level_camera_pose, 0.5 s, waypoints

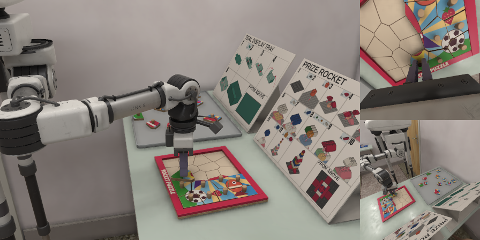R -1 488 774, -1 100 -1, -1 -1 -100, 11. Base. Camera 526, -1 41 91, 100 2 0
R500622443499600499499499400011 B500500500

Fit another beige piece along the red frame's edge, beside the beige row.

R499624443499600499499499400024
